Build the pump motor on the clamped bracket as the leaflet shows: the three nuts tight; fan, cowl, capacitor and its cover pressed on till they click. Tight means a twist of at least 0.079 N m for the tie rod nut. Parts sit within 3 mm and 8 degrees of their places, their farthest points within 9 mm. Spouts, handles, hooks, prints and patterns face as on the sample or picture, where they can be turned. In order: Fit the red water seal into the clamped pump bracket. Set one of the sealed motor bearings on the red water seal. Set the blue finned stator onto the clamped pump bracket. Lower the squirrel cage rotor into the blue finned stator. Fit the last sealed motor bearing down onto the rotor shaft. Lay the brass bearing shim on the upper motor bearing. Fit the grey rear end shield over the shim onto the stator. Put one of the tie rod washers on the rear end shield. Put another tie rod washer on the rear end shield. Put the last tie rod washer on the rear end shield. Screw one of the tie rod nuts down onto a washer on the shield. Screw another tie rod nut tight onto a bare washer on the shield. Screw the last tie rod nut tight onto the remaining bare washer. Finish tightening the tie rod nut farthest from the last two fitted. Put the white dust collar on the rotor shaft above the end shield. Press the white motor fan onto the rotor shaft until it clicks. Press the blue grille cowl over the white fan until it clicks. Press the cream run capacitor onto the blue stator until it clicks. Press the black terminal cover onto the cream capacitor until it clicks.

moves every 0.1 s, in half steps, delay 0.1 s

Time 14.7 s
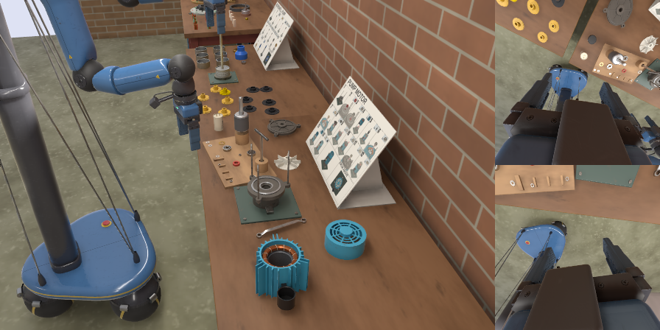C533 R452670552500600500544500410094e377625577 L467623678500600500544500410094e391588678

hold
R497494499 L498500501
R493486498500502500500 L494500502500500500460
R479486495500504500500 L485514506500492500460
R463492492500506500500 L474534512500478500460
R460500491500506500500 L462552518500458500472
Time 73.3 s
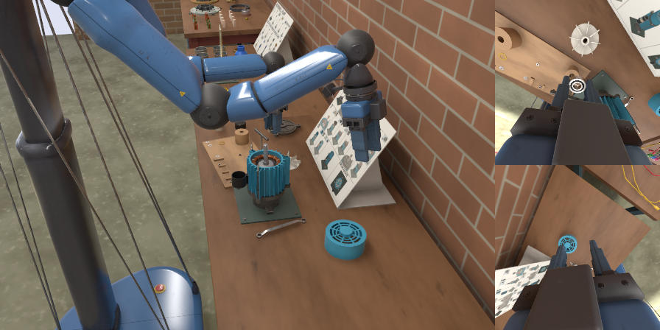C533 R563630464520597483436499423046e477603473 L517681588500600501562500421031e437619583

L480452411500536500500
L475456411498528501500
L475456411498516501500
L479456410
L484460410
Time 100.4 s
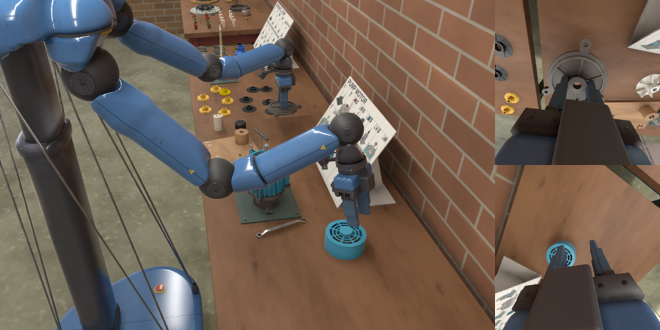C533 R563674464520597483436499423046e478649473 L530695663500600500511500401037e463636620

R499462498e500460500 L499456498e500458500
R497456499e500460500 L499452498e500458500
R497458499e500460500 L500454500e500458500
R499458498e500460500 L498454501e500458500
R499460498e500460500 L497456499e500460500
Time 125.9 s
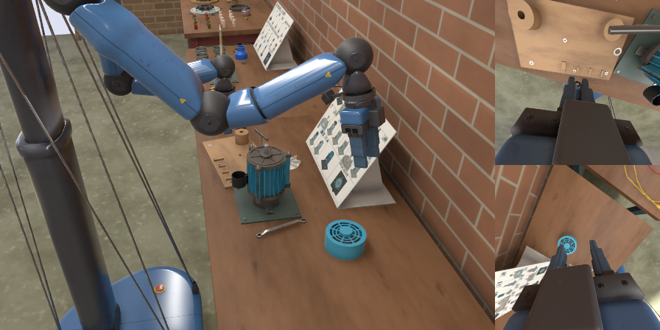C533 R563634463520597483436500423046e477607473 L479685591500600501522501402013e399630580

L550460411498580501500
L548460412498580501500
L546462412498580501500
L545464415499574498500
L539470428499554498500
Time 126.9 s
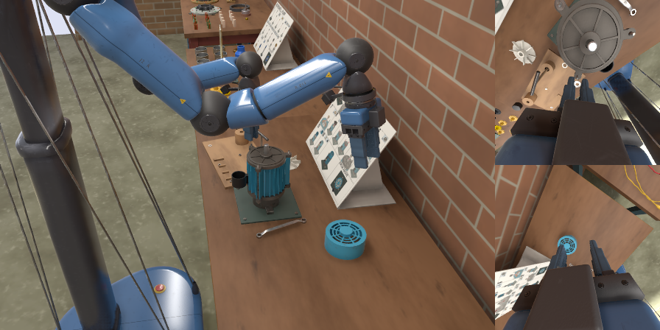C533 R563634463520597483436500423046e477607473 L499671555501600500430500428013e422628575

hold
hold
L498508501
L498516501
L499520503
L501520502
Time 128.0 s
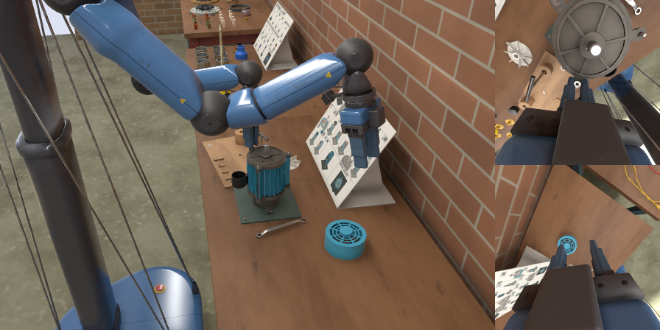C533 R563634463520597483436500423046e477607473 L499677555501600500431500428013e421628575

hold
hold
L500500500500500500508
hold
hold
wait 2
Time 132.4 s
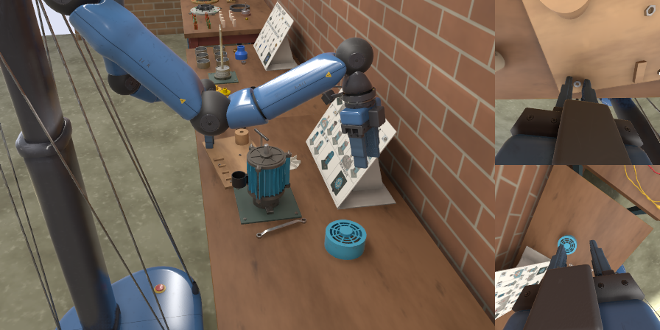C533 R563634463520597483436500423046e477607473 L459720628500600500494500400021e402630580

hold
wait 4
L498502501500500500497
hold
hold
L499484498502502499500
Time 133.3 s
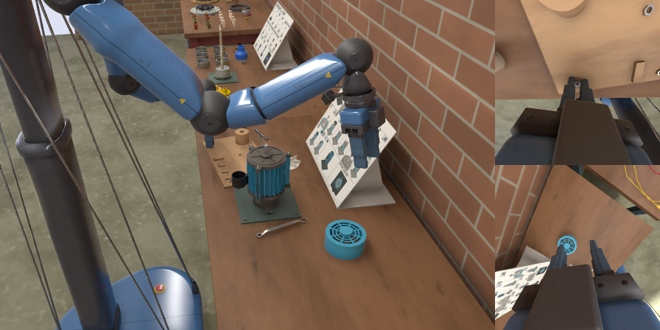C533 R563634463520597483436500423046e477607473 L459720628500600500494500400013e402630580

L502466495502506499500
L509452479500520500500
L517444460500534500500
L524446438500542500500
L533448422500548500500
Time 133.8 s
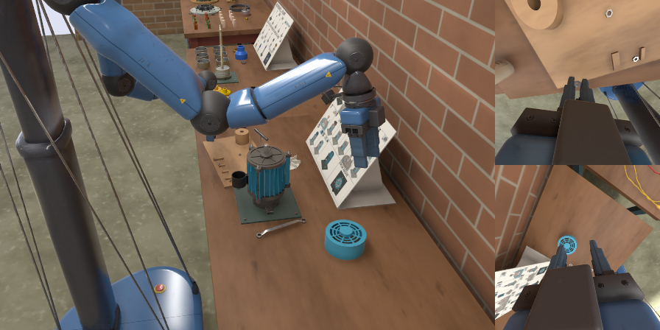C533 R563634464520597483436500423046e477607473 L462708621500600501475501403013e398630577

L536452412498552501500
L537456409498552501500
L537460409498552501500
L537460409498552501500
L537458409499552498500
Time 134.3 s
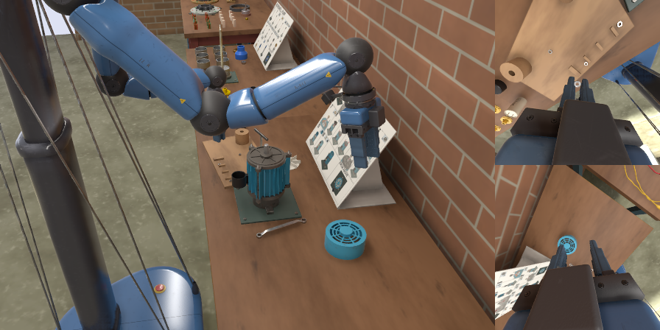C533 R563634463520597483436500423046e477607473 L471696597500600501432501427013e394630578

L536458408499552498500
L536458408498552501500
L537456409498552501500
L535454410498552501500
L537454409498552501500
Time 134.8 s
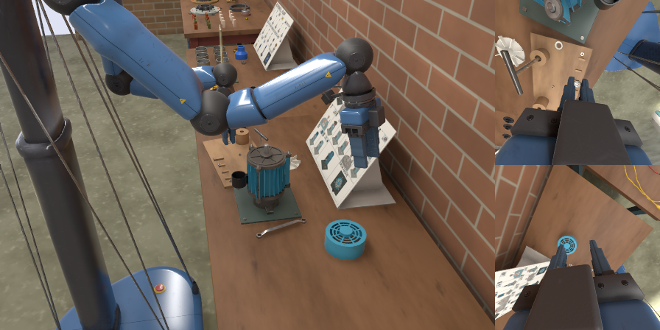C533 R563634463520597483436500423046e477607473 L481684572501600501405501468013e400630580

L539454409498552501500
L539458409498552501500
L540464408500550500500
L543468409499542498500
L546474410497524499500
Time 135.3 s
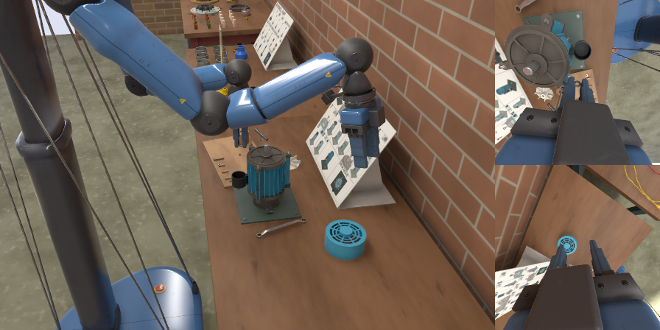C533 R563634463520597483436500423046e477607473 L492672547501600501401500517013e416629575

L543480416498508501500
L539488428
L530496444
L519504465
L509510484
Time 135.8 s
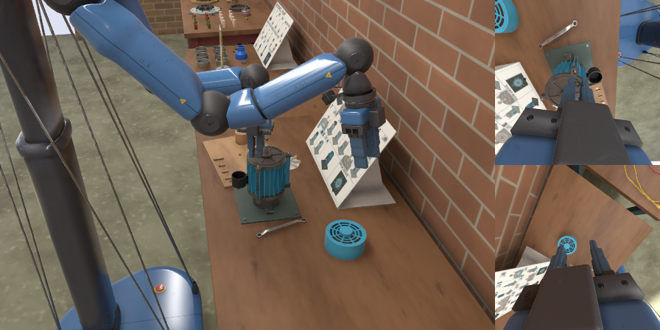C533 R563634463520597483436500423046e477607473 L503669527500600500403500524013e432624564

L502508495
hold
L500500500
hold
hold
L500506500
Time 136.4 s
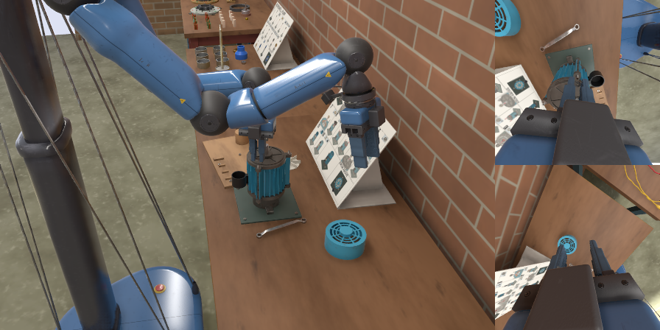C533 R563634463520597483436500423046e477607473 L503671526501600500403501524013e433623563

L498514501
L498520501501500502500
L500522500
L500518500
L500514500
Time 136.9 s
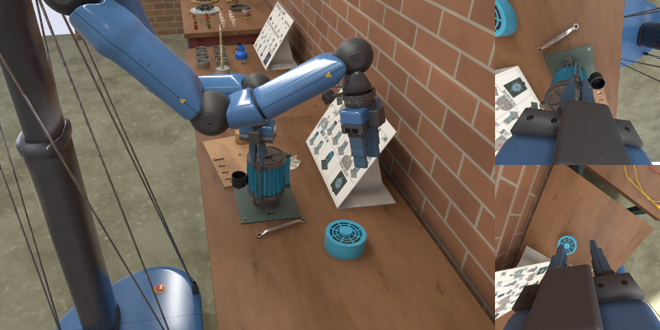C533 R563634463520597483436500423046e477607473 L503675526500600500403500524013e433623563

L500514500
L500512500
L498506501
hold
hold
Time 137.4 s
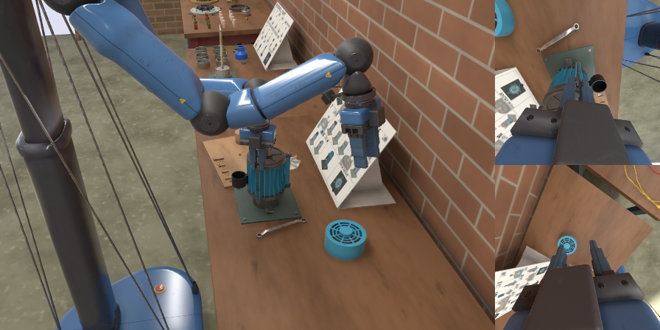C533 R563634463520597483436500423046e477607473 L503678526500600500403500524013e433623563

hold
L500500500500500500508
hold
hold
hold
hold
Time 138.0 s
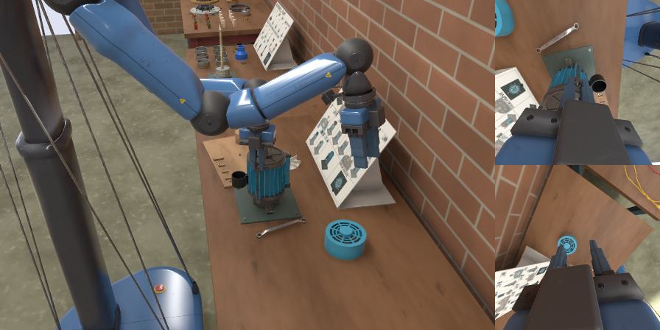C533 R563634463520597483436500423046e477607473 L503678526500600500403500524017e433623563

hold
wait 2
L498482501500496500500
L498464505500486500500
L492458518500464500500
L481460535500440500500
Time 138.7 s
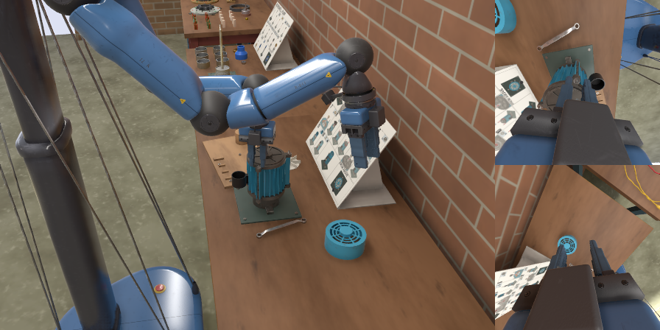C533 R563634463520597483436500423046e477607473 L503674526500600500402500519021e433623563

L472472551500424500500
L468486563500418500500
L465500566500416500500
L465510566500414500500
L466522564501414502500
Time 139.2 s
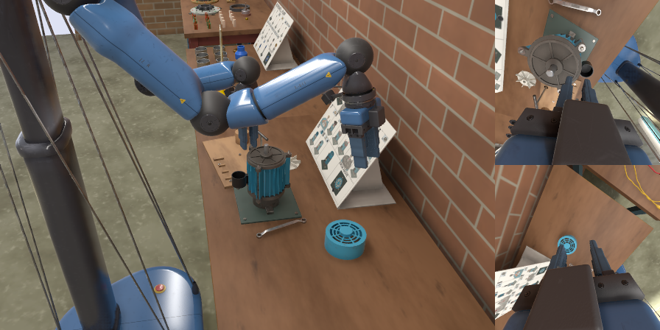C533 R563634463520597483436500423046e477607473 L496668540500600500413500450021e424627571

L467530561501416502500
L468536557500416500500
L469542554500416500500
L471546554500416500500
L473548553500414500500
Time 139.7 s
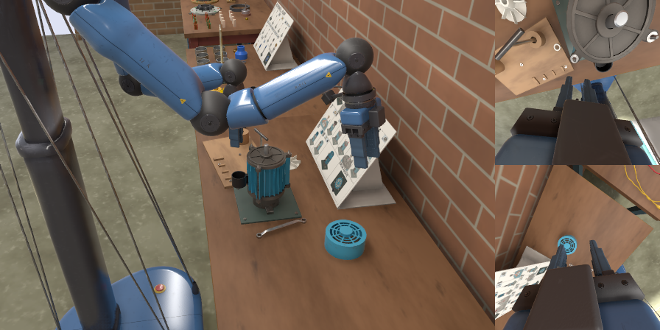C533 R563634463520597483436500423046e477607473 L487677557500600500477500403021e410630578

L472548551500416500500
L473548553501416502500
L475546554501416502500
L475544554502416499500
L473544555502416499500
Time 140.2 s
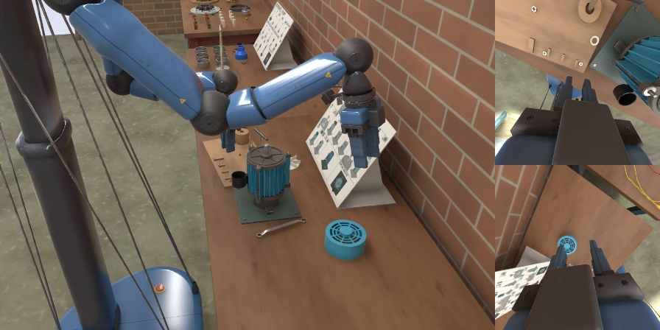C533 R563634463520597483436500423046e477607473 L479690572499600499556500417021e400630580

L473544555500416500500
L474542557500416500500
L476544556502414499500
L477548553502416499500
L479548546500422500500
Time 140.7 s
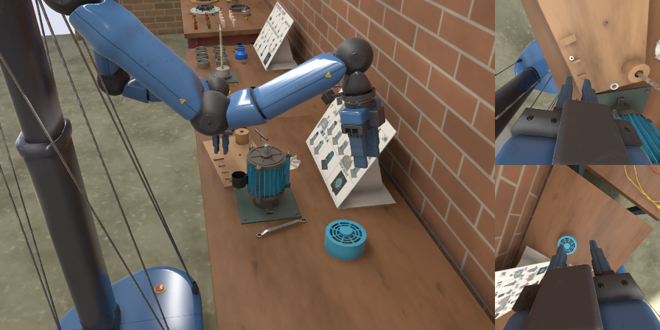C533 R563634463520597483436500423046e477607473 L472703588500600499599500485021e394630579

L488542530500442500500
L497534514502466499500
L500518504502484499500
L498504501
hold
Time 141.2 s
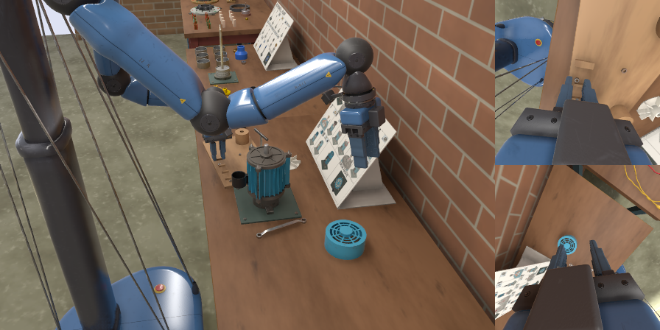C533 R563634463520597483436500423046e477607473 L469713595500600500595500532021e395630578

hold
L499512503500492500500
L498526505501486502500
L500526504500490500500
L501520502
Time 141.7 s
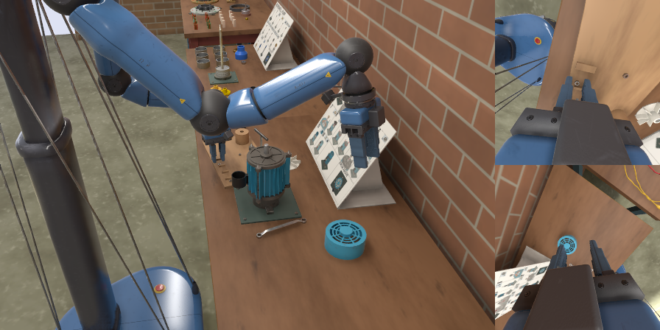C533 R563634463520597483436500423046e477607473 L468716596499600500593500537021e396630579

L500510500
hold
hold
L498500501500500500485
hold
hold
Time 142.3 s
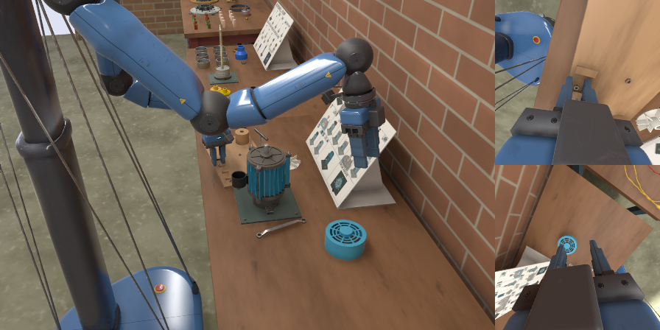C533 R563634463520597483436500423046e477607473 L468719596500600500592500539021e397630579

hold
hold
hold
hold
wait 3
L501480497
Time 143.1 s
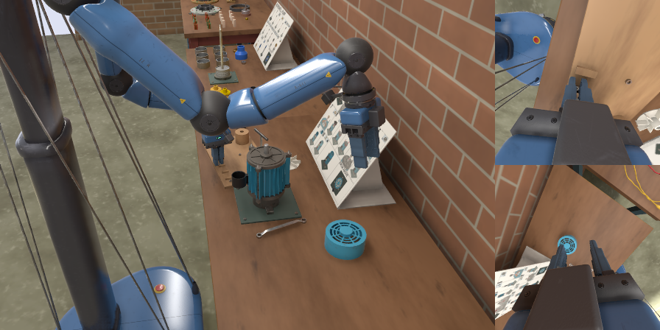C533 R563634463520597483436500423046e477607473 L468719596500600500592500539009e396630579

L505460496
L519444487
L536432472
L553430459
L565434452
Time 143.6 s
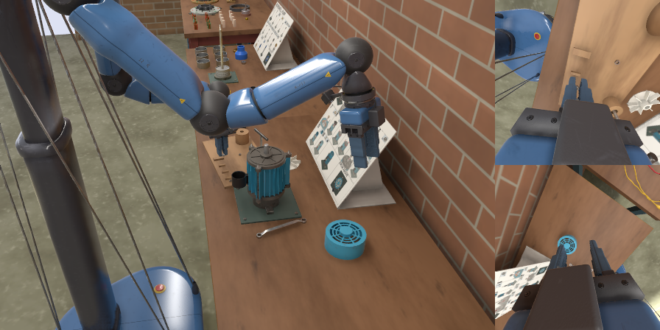C533 R563634463520597483436500423046e477607473 L474705591500600500592500539009e396630579

L570438448
L572440447500498500500
L572438447500486500500
L570438448498474501500
L568438447498464501500
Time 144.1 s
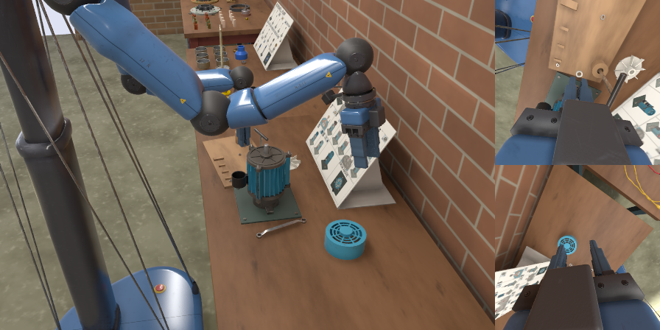C533 R563634463520597483436500423046e477607473 L494688577500600501589500546009e412630580

L567438445500458500500
L568442443500454500500
L568448436498454501500
L566458431500456500500
L561470428500460500500
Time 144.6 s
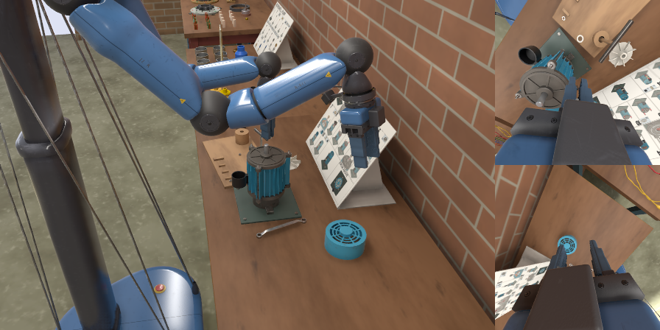C533 R563634463520597483436500423046e477607473 L513672560499600500563500578009e434624575

L552482434499474498500
L540492447
L524504468
L511512485
L502510495
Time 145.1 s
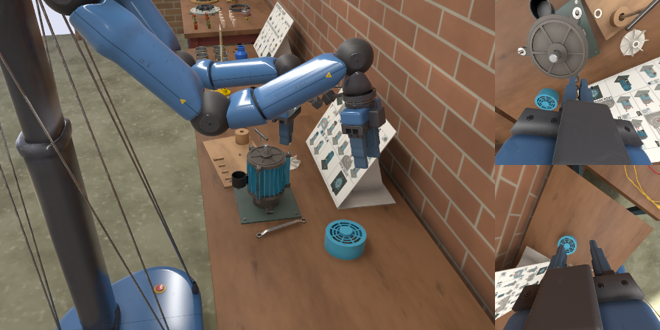C533 R563634463520597483436500423046e477607473 L525670546500600500550500586009e448617567

hold
hold
hold
L500508500
L500516500
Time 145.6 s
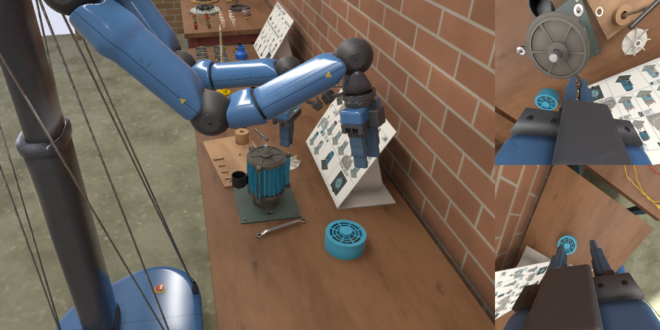C533 R563634463520597483436500423046e477607473 L525671546500600500550500586009e448617567

L500520500
L500518500
L498516501
L498512501
L500506500
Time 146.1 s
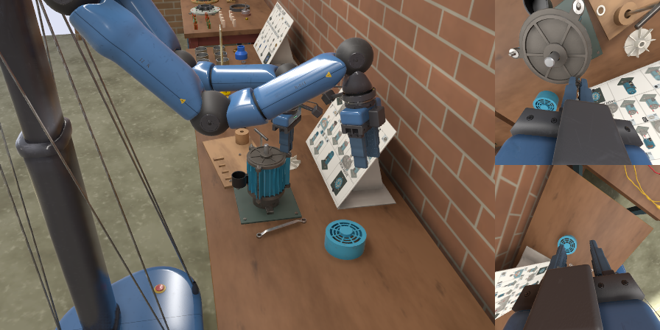C533 R563634463520597483436500423046e477607473 L525676546500600500550500586009e448617567

hold
hold
hold
L501502504500550500500
L505500507500600500500
L507500506500616500500
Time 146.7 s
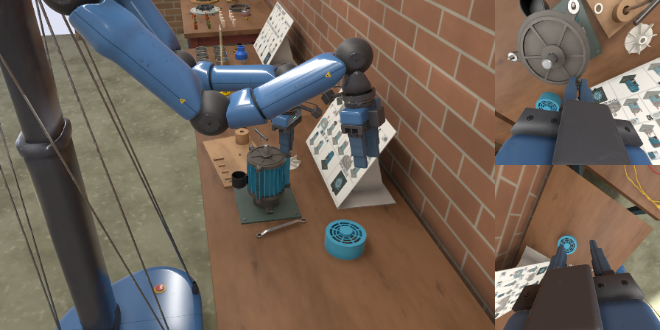C533 R563634463520597483436500423046e477607473 L525676546500600500563500578009e448617567

L508500504500616500500
L509500501500616500500
L509500501500616500500
L509500497502616499500
L507500495502616499500
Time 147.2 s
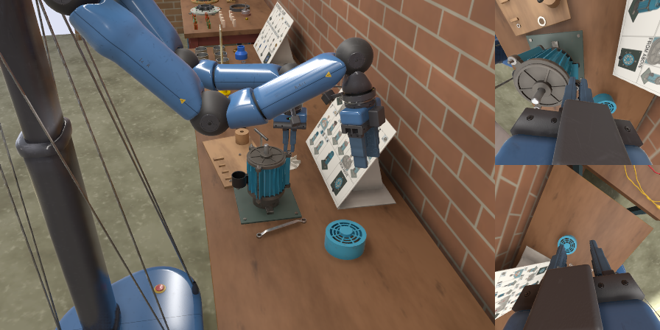C533 R563634463520597483436500423046e477607473 L527676547500600500597500477009e450615567

L506500493500616500500
L505500492500616500500
L504500492500616500500
L501500491500616500500
L498500490500616500500
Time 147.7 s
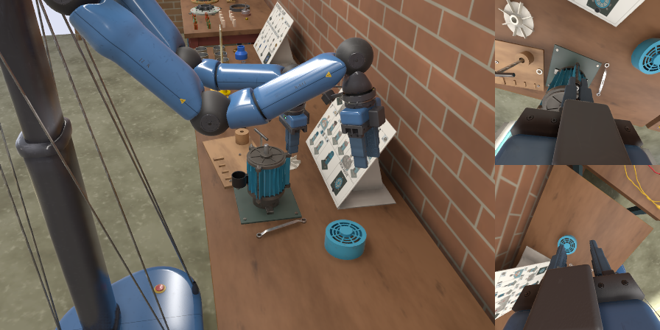C533 R563634463520597483436500423046e477607473 L529676545500600500522500403009e452614566

L497500491500616500500
L495500491500616500500
L493500494500618500500
L492500495500616500500
L490500497500616500500
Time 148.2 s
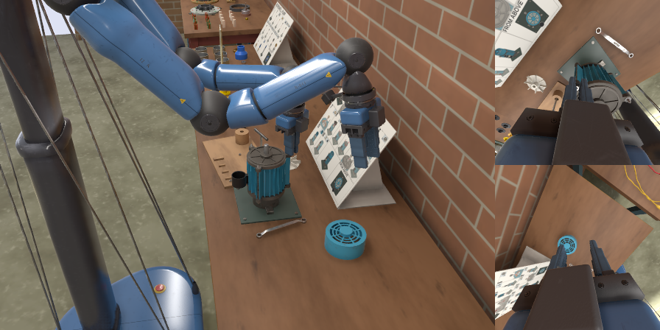C533 R563634463520597483436500423046e477607473 L528676543500600500422500438009e452614565

L491500499500616500500
L489500500500616500500
L491500503500616500500
L491500505500616500500
L492500507500616500500
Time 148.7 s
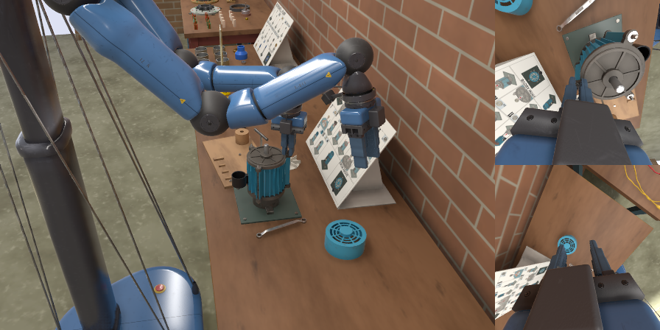C533 R563634463520597483436500423046e477607473 L526676542500600500410500543009e449615566

L495500508500618500500
L495500508499616498500
L497500510499608498510
L498500505500566500506
L499500503500522500500
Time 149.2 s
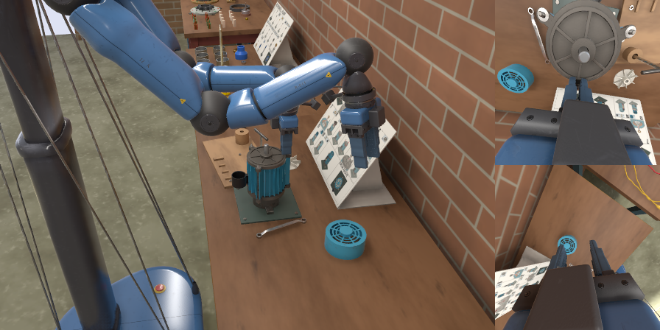C533 R563634463520597483436500423046e477607473 L524676544500600499497501600009e448617567

hold
L500500500500492500500
L500500496500452500500
L504498492500408500500
L505498492500390500500
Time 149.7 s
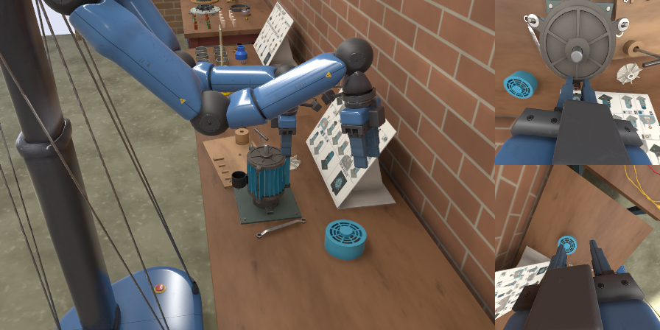C533 R563634463520597483436500423046e477607473 L524677544500600500491500600019e448617567

L506500493500388500500
L507500495500388500500
L506498498500386500500
L506500500500386500500
L506500500500388500500
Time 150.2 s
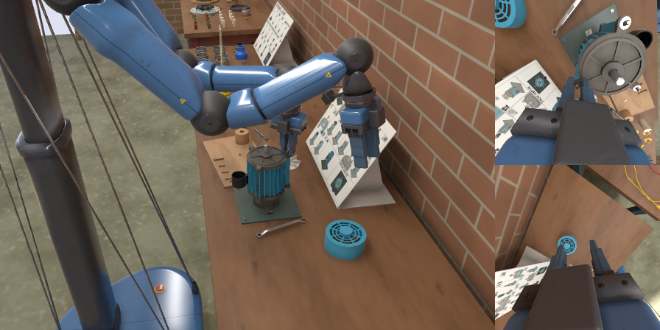C533 R563634463520597483436500423046e477607473 L526677543500600500408500539015e449615566

L505498502498388501500
L503498503498386501500
L504500505500386500500
L504500505500388500500
L501500504500388500500
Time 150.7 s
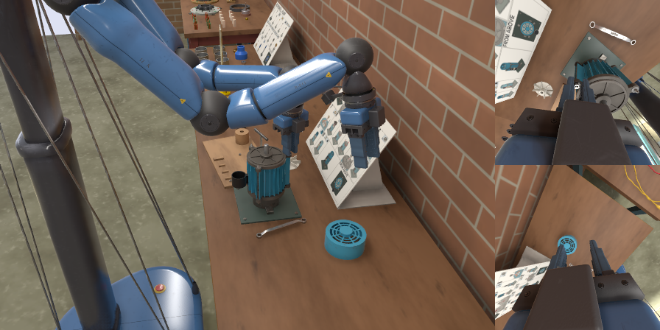C533 R563634463520597483436500423046e477607473 L528677543500600500423500437015e451615566

L500500504500386500500
L498500505500386500500
L498500505500386500500
L497500503498386501500
L496498501498388501500
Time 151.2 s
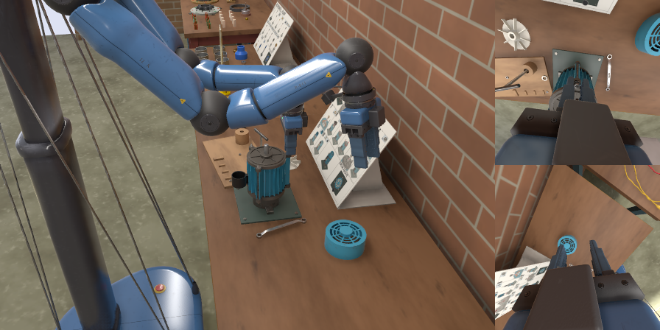C533 R563634463520597483436500423046e477607473 L528677545500600501521501402015e451615566

L496498501500388500500
L496500500500388500500
L497500499500388500500
L497500499500386500500
L499500498500386500500
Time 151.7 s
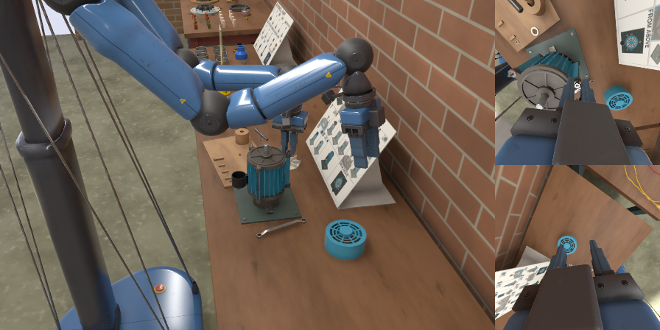C533 R563634463520597483436500423046e477607473 L527677545500600500596500473015e450615566

L499500498500394500491
L499498498500436500500
L499498498500478500500
hold
hold
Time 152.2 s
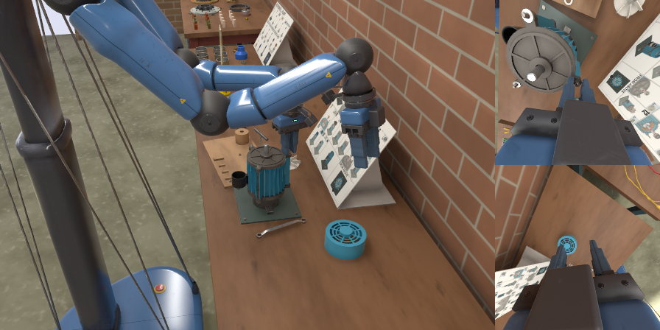C533 R563634463520597483436500423046e477607473 L527677544500600500590500544011e450615566

hold
hold
hold
L498500501500550500500
L498500501500598500500
L500500500500612500500
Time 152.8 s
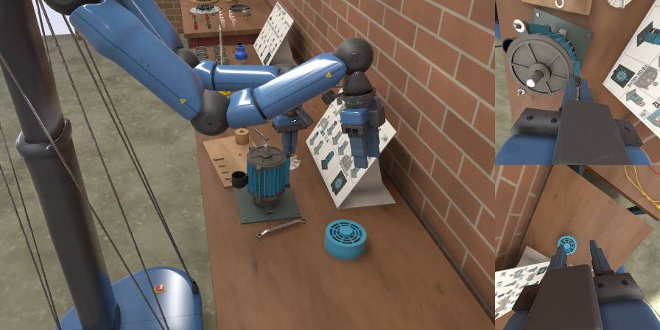C533 R563634463520597483436500423046e477607473 L527677544500600500598500519010e450615566

L500500500500612500500
L500500500500612500500
L500500500500614500500
L500500500500614500500
L500500500500614500500
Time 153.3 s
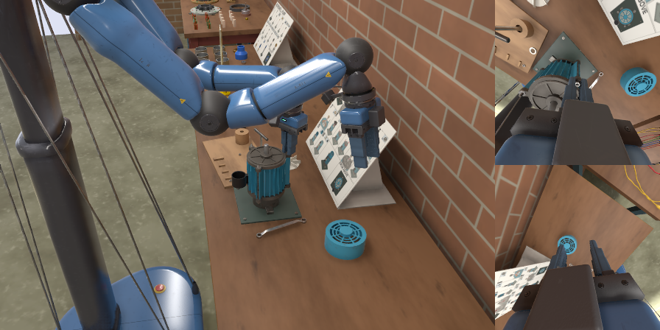C533 R563634463520597483436500423046e477607473 L527677544500600500562500422010e450615566

L500500500500612500500
L500500500500612500500
L500500500500614500500
L500498500500614500500
L500498500500612500500
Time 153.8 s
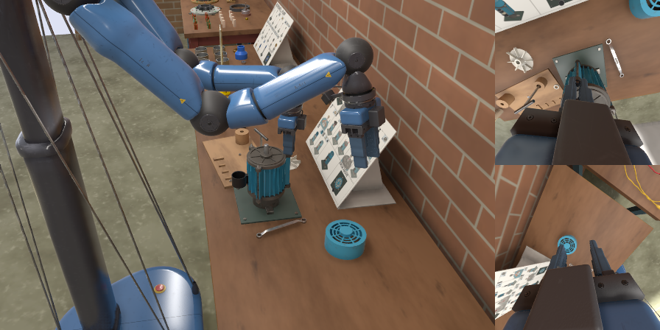C533 R563634463520597483436500423046e477607473 L527677544500600500459500409010e450615566

L500498500500614500500
L500498500500614500500
L500498500499612498500
L500498500499614498500
L500498500500614500500
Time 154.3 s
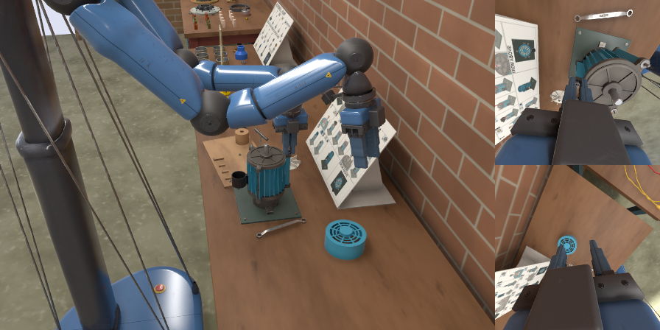C533 R563634463520597483436500423046e477607473 L527677544500600500400500494010e450615566

L500498500500612500500
L500498500500612500500
L500498500500614500500
L500498500499614498500
L500498500499614498500
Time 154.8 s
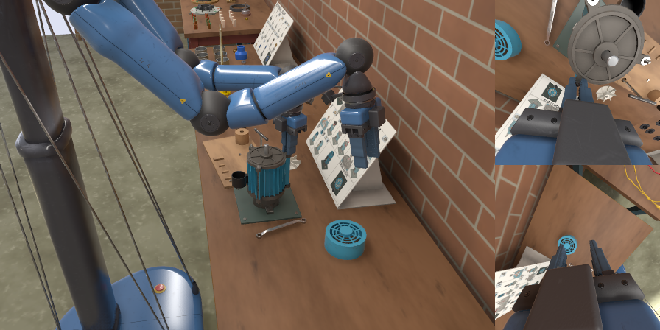C533 R563634463520597483436500423046e477607473 L527677544499600500449500586010e450615566

L500498500500606500510
L500498500500564500506
L500498500499522498500
hold
hold
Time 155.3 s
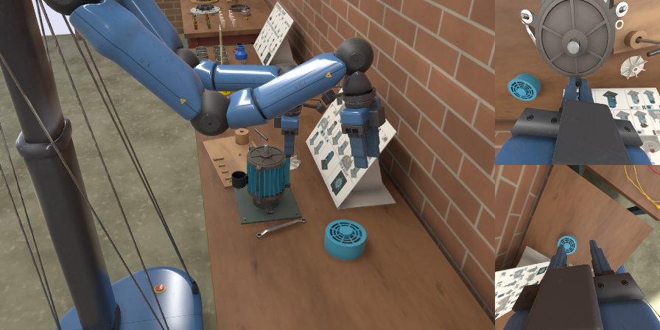C533 R563634463520597483436500423046e477607473 L527677544500600499509501600015e450615566

hold
L498500501500490500500
L498500501501450502500
L498500501501408502500
L500500500500392500500
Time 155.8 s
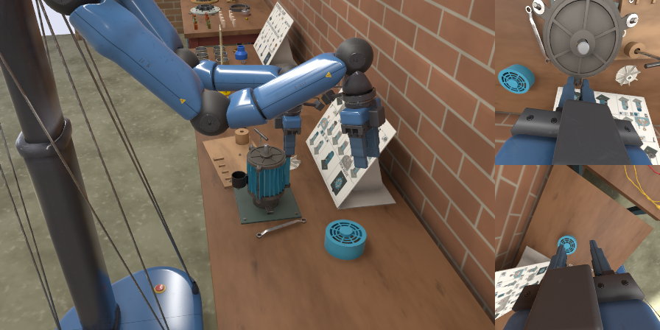C533 R563634463520597483436500423046e477607473 L527677544499600500482500598016e450615566

L500500500500388500500
L500498500500386500500
L499498498500386500500
L497500499500388500500
L498500501500388500500
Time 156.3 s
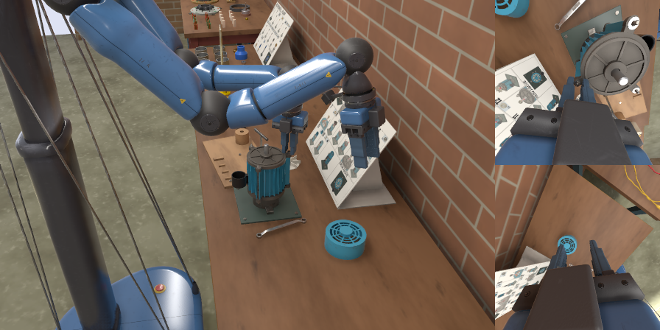C533 R563634463520597483436500423046e477607473 L527677544500600500405500530016e450615566

L500500500500386500500
L500500500500386500500
L500500500500386500500
L500498500500388500500
L500498500498388501500
